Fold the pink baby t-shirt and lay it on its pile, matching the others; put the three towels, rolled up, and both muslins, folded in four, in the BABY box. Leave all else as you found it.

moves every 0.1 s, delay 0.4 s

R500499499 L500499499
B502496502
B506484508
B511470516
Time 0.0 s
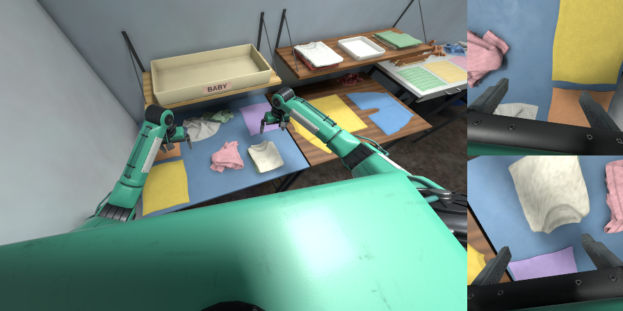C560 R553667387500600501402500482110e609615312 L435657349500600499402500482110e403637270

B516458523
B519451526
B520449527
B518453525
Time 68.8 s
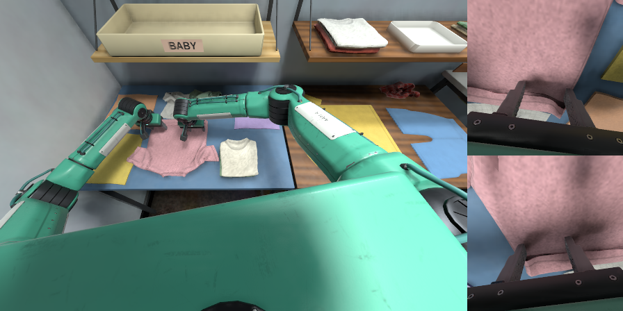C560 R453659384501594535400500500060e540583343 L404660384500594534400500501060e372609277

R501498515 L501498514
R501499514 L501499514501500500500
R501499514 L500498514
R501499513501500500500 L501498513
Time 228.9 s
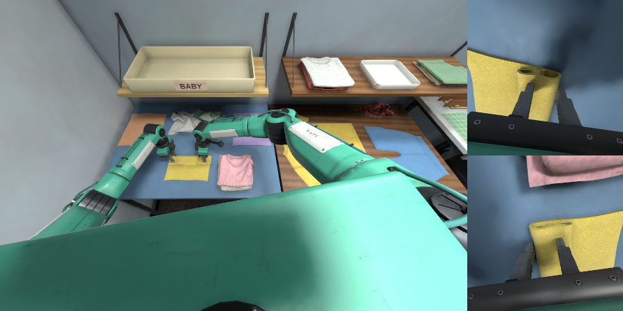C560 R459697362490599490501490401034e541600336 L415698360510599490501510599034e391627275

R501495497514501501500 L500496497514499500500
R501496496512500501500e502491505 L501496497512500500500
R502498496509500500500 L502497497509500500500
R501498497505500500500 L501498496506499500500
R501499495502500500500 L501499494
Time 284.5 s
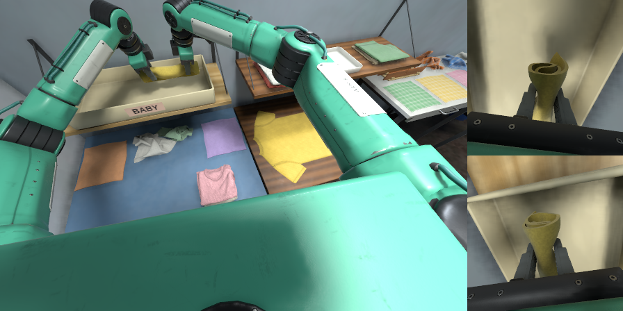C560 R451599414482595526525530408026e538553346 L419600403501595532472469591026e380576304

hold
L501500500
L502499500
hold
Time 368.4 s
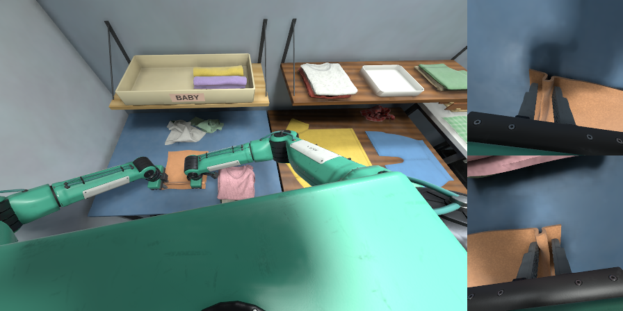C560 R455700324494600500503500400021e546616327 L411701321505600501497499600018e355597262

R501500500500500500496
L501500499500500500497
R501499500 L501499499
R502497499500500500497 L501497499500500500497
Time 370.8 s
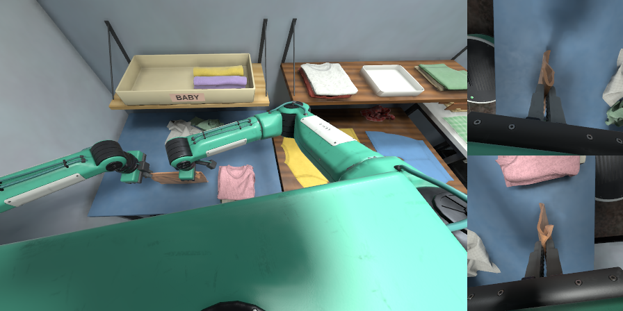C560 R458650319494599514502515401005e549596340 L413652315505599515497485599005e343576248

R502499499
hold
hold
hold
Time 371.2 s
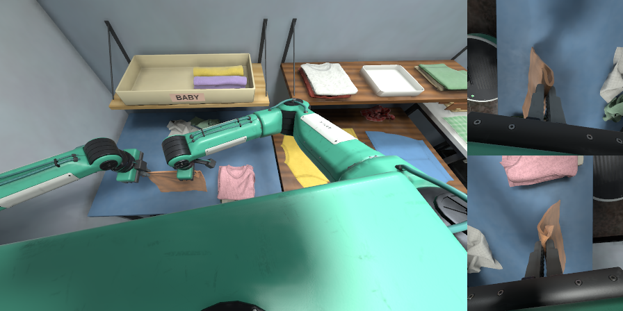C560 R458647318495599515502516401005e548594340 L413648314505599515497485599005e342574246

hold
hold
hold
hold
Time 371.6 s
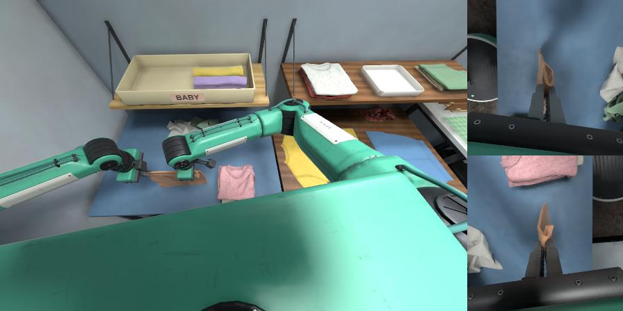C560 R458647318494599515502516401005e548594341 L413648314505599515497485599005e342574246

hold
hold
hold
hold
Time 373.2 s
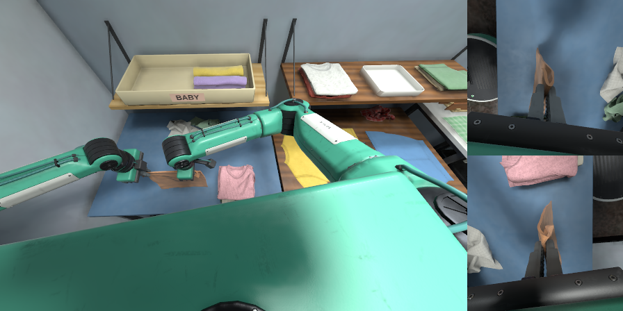C560 R458647318494599515502516401005e548594340 L413648314505599515497485599005e342574246

hold
hold
hold
hold
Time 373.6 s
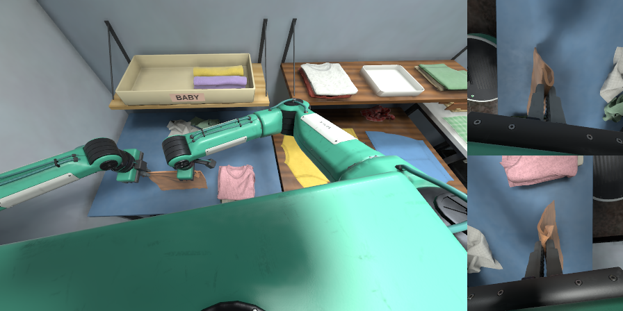C560 R458647318494599515502516401005e548594340 L413648314505599515497485599005e342574246

hold
hold
hold
hold
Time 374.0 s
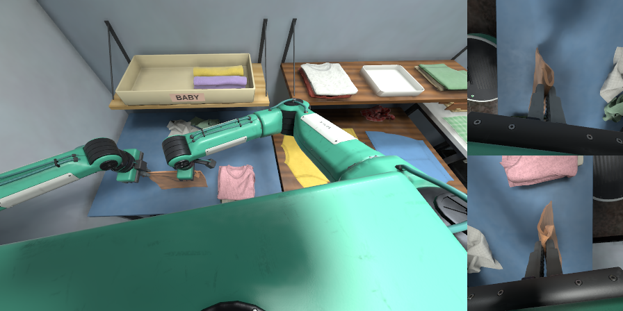C560 R458647318494599515502516401005e548594340 L413648314505599515497485599005e342574246

hold
hold
hold
hold
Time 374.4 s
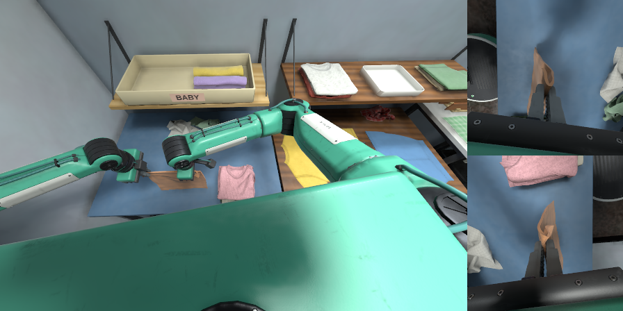C560 R458647318494599515502516401005e548594340 L413648314505599515497485599005e342574246

hold
hold
hold
hold
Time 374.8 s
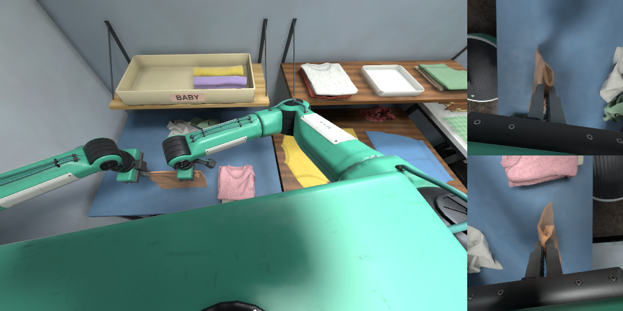C560 R458647318494599515502516401005e548594340 L413648314505599515497485599005e342574246

hold
hold
hold
hold
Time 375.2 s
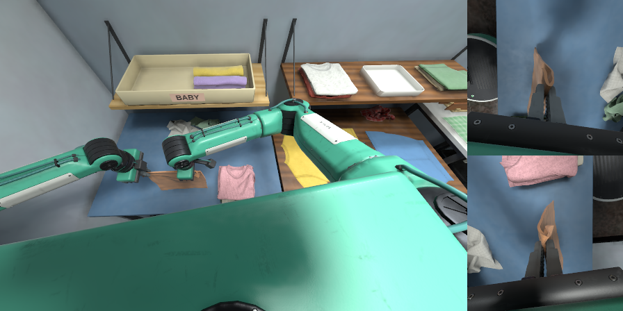C560 R458647318494599515502516401005e548594340 L413648314505599515497485599005e342574246

R501506501500500500500 L500505501
R501512503499500500500 L500512503
R501516505 L501516505499500501500
R502518508499500500500 L501518508
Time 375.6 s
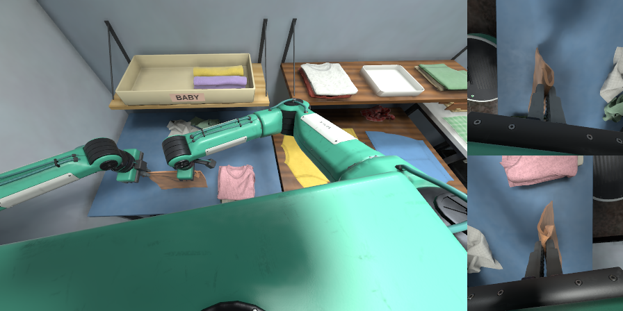C560 R458647318494599515502516401005e548594340 L413648314505599515497485599005e342574246

R501520513 L501520513499500500500
R501522517499500500500 L500522517499500500500
R501525524499500500500 L500524523499500500500
R501527529499500501500e504504499 L500526529499500500500e512513526
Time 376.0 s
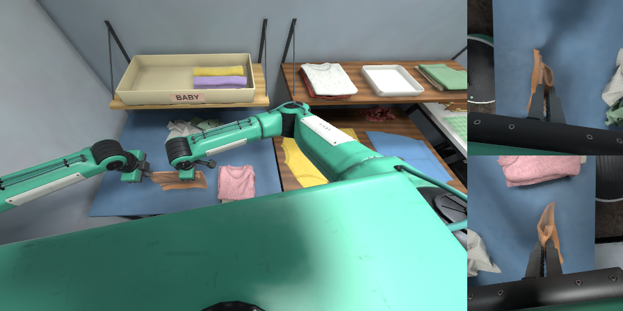C560 R458653320495599514503514401005e549596340 L413654316505599514497486599005e343576248

R501528531499500501500 L500526532
R500526531499500500500 L500525531499500501500
R500526530499500500500 L500525529
R500526531499500501500 L500525529499500500500
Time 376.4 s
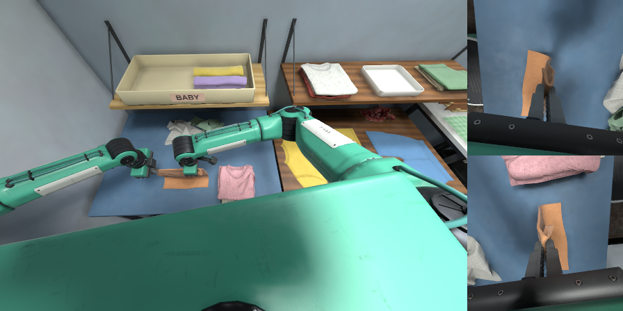C560 R457663329495599512502512401005e551599339 L413665326505599512497488599005e346581255

R500526531499500501500 L500525530499500500500
R500525530499500500500 L500525530499500500500
R500523528499500500500 L500522527
R500519524499500500500 L500519524499500501500
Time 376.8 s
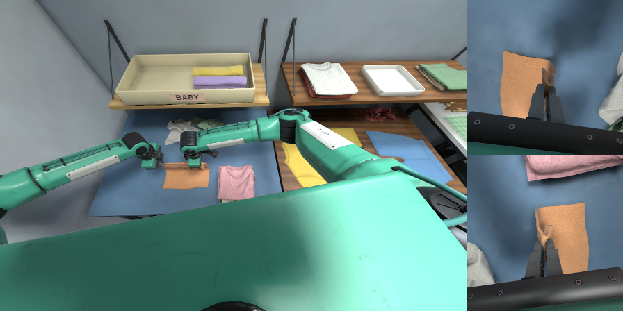C560 R457675342495599510503510400005e551601337 L413676339505599510498491600005e353587266

R501516519499500501500 L500516519
R501513515499500501500 L500512515499500500500
R501510513 L500510512
R501508511500500500500e489499498 L500508509
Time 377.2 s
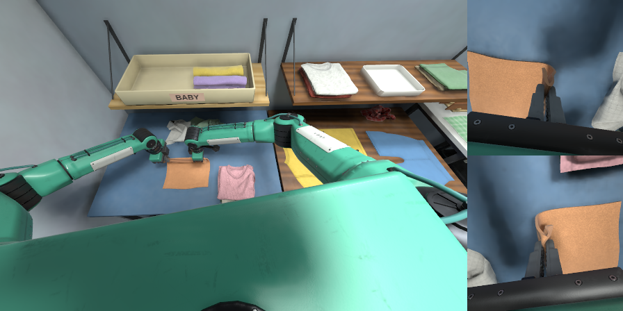C560 R457686355495600507502507400005e548604335 L412687352505600507498493600005e361594275

R501504506 L501504505
R501500501
R501499499500500500500
hold
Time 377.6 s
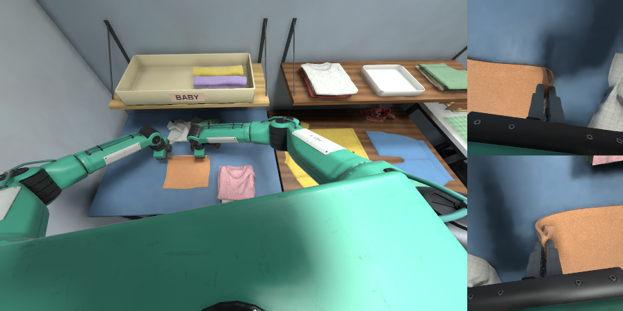C560 R457692362494600506502506400005e544606333 L412694358506600506498494600005e367598281

R501498498 L500498499
R501496495504500500500 L500496495503499501500
R502495492507500500500 L501495491507499501500
R502496490509500500500 L501496489509500500500
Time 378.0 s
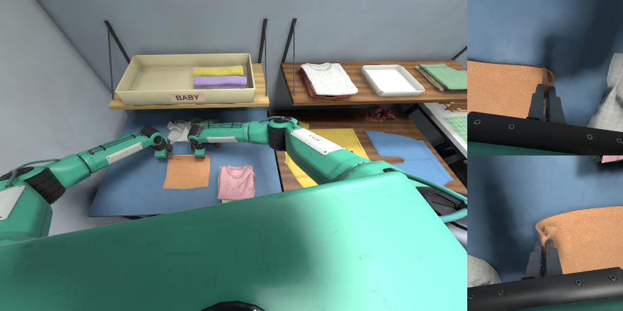C560 R456693363495600505503506400005e543606333 L412695359505600506498494600005e368599282

R502498490509500500500 L501498491509500500500
R502500491509501500500 L501499492509500500500e491499488
R501501492509501501500 L501501492510500500500e492499488
R501502492510500501500 L501501492510500501500e493502486
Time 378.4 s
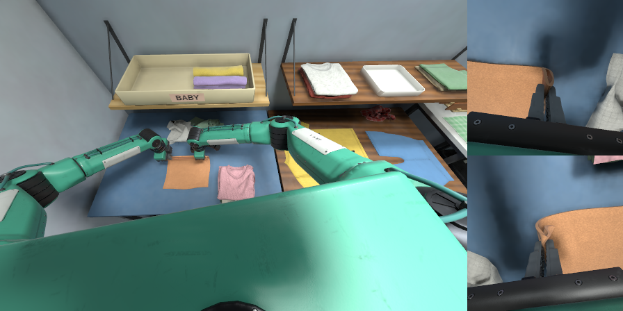C560 R457692360495599512503512401005e544605333 L412694357505599513497487599005e366598279

R502502492511500500500 L501502492511499501500
R502503492511500500500 L501503492511499500500
R501503492511500500500 L501503492511500500500
R501504493510500500500 L501503493510500501500
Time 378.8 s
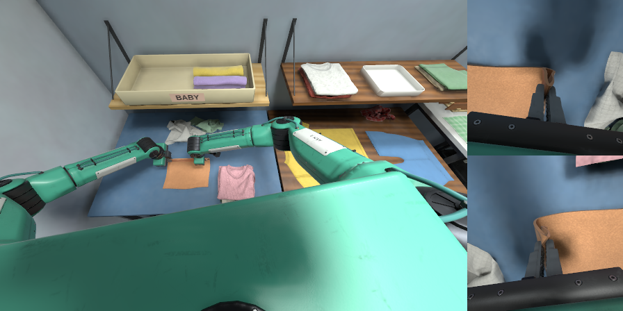C560 R457693357494596526502526403005e546606333 L412694354505596526497474596005e361598273

R501503493510500501500 L500503494510500501500
R502503495509501500500 L501503495510500500500
R502503495508501500500 L501503495509500500500
R501501497506500500500 L500501496
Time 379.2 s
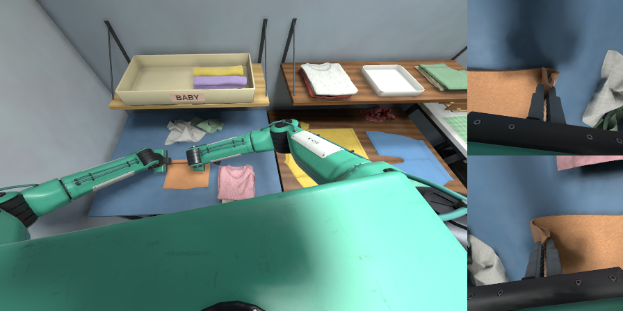C560 R457694354494591541502541409005e546608332 L412696351504591541496459591005e359600266

hold
hold
hold
R503498496498500502529e504497503 L502498496499500499529
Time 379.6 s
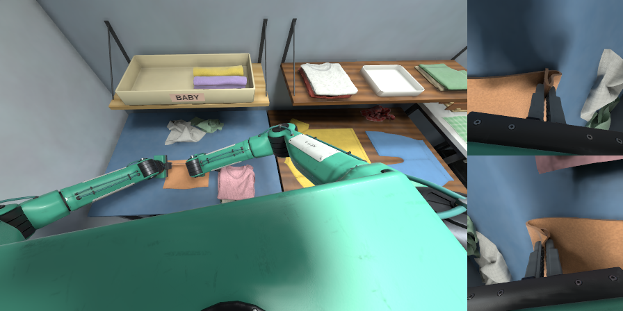C560 R457696352494585552501552415005e545611330 L412697349504585552496448585005e358604259

R503497493495499504500 L503497492496501497500
R503496492492499503500 L503496491492501497500
R502496492488499500500 L502496492489500499500
R501494496486499499500 L501493496486500500500
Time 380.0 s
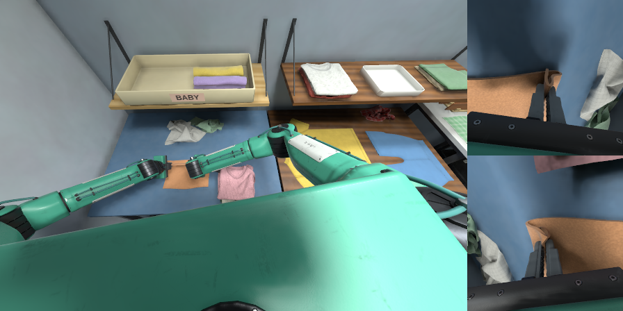C560 R457696352494585552501553415007e545611330 L412697348504585552496448585005e358604258

R501491501485499499500 L501491500484501500500
R501490504484500500500 L501490503483501500500
R501491505483500500500 L502491505483501500500
R501495505483499500500 L501494506483501499500e512493528
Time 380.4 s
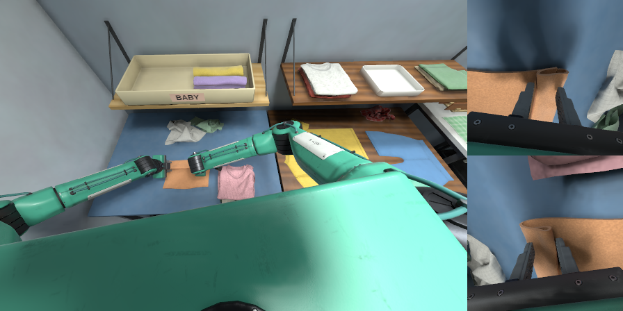C560 R457694349491591540501540408034e548610332 L413696345507591541495460591034e356600260

R500497507483499500500 L501497507483501499500e515496529
R500499509483499499500 L501499509483501500500e520501530
R500500512483499499500 L501501511483501500500e525504532
R500502514483500500500 L500502514483500500500
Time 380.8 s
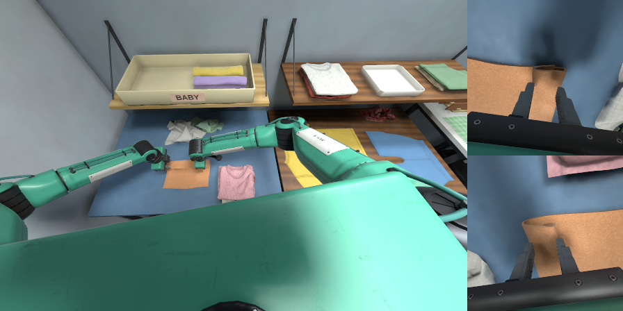C560 R457691351491598516502516401034e550606334 L413693347508598516497484599034e358596270

R500503514484500500500 L501503513483500500500
R501502508490499500500 L502501508489500500500
L501499502
R501499498500500500500
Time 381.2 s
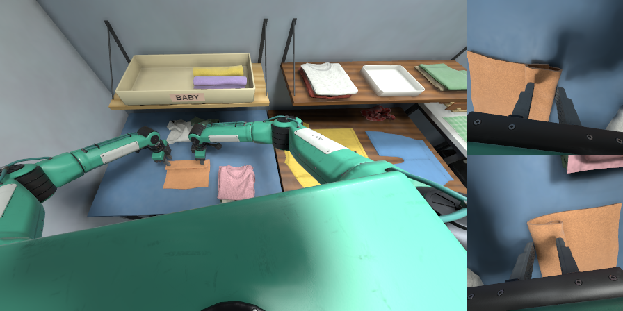C560 R457691356492599490503490401034e546606333 L413693352509599491498510600034e366595282

hold
hold
hold
hold
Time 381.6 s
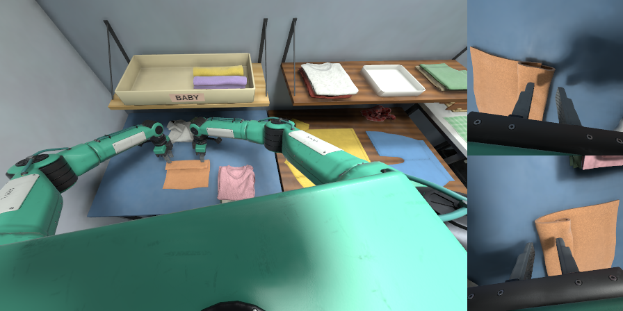C560 R457692358492597477504477403034e540606331 L413694354509597477498523597034e375597290

R501503500499500500500 L502503500499500500500
R500507501498500500500 L502507501
R500508501498500500500 L502509501498501500500
R500508500498500500500 L501508500498501500500
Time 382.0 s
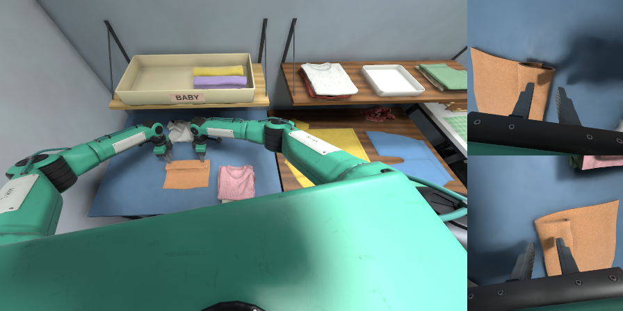C560 R457693359492597477504477403034e540607331 L413694355509597478498523597034e375597290

R501508499498500500500 L501507499498500500500
R501507499498500500500 L501507499498500500500
R501503499 L501504499
hold
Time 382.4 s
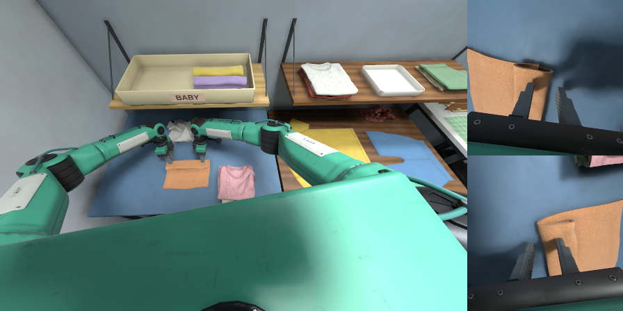C560 R457696359492596474504475403034e537608330 L413697355509596475499525597034e378599292

hold
hold
hold
R501499498500500501497 L501499498500500500497
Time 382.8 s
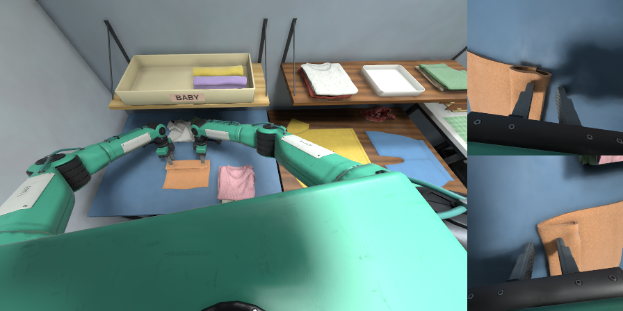C560 R457699359492596472504472404034e533609328 L413700355509596473499527596034e381601293

hold
R502499497500500500497 L501499498499500500500
L501499498499500500496
R501499497499500500497 L501498497499500500508
R501499497 L501498497
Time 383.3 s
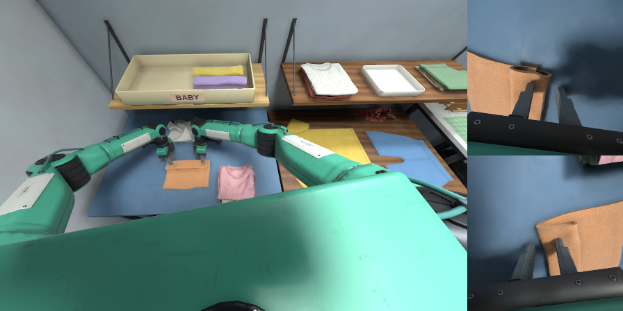C560 R457699359492596472504472404031e533609328 L413700355509596473499527596034e380601293

R501499497499500500497 L501499497500500500497
L501499497
R501499497500500500497 L501499497499500500497
hold
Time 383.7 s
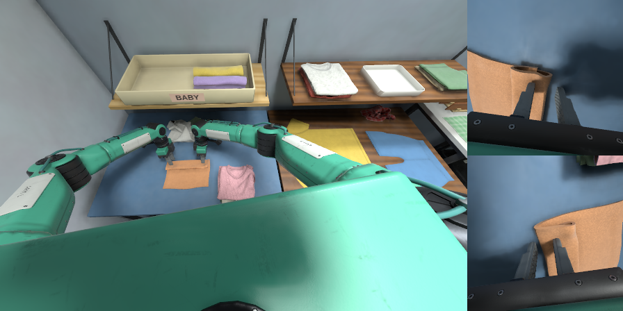C560 R457699358492595471504471404025e533609328 L413700354510595471499529596032e381601293

R502499497499500500497 L501499498500500501497
L501498498500500501500
R501498497500500500497 L501498497499500500497
R501498497500500500500
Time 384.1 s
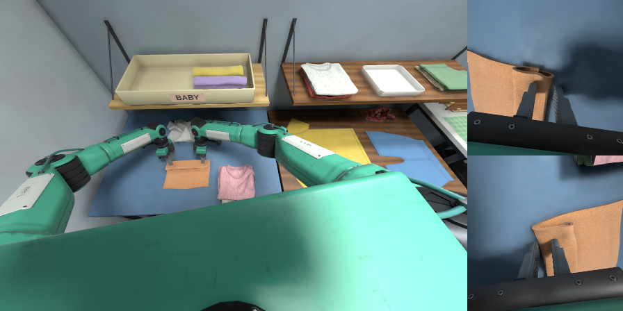C560 R457699358492595471504471404019e533609328 L413700353510595471499530595026e380601293

R501499498499500500497 L501499498500500500497
R501499498 L501499498500500500500
R501499498500500501497 L501499498500500500497
hold
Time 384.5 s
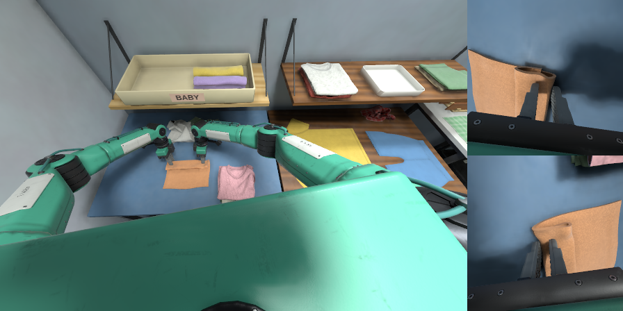C560 R457699357492595470504470405013e534609327 L413700353509595470499531595020e380601293

R502499499500500500497 L501499499500500500497
hold
L501499499500500500497
hold
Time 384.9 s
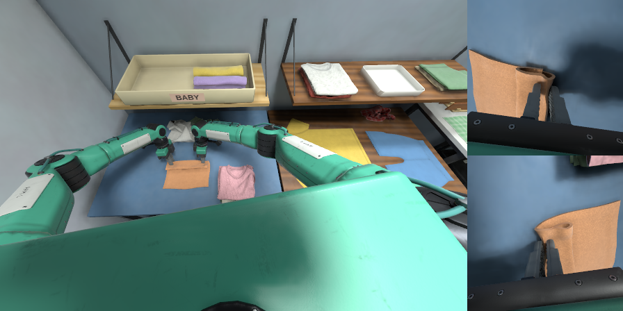C560 R457699357492595469504469405006e534610327 L413700352510595470499531595014e380601293

R501499499 L501499499500500500497
R501499499500500500506
L500498499
R501498499501500500500 L500497499
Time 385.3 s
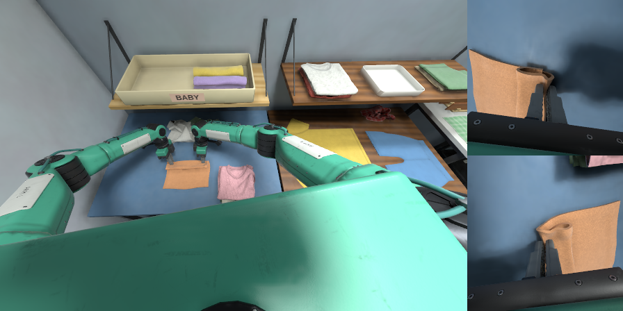C560 R457699357492595469504469405004e534610327 L413700352510595470499531595008e380601293

R502496497504500500500e506496505 L500495497503500501500
R502493494507500500500 L501493494506500501506
R503491491509500501500 L501491492510499501500
R503490489512500501500 L501490490513499500500e475490481
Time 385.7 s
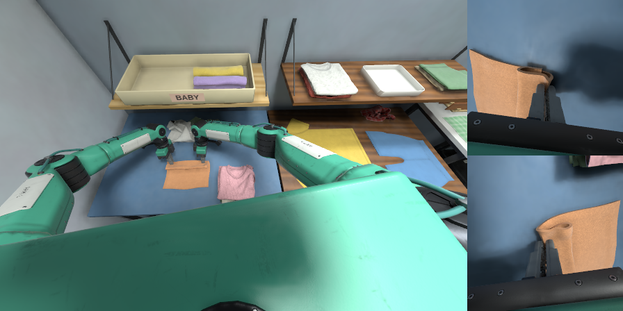C560 R457699357492595469503469405005e533610327 L413700352510595469499531595004e380601293

R503489488515501500500 L501490488515500500500
R503490487517501500500 L501490487517499501500
R504492486518501501500 L501492486518499501500
R504494486518500501500 L501493486519499500500
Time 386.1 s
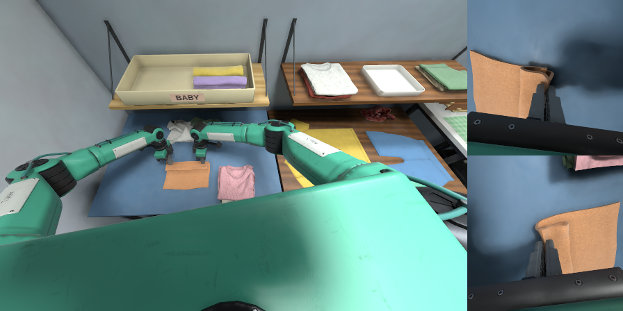C560 R457696354492598480503480402004e540608330 L413697350509598480498520598004e374599288

R504496486518500500500 L501495486519499500500
R503497486517501500500 L501497486517500501500
R503499486516501500500 L501498486516500501500
R503500487515501500500e495503498 L501499486516499501500
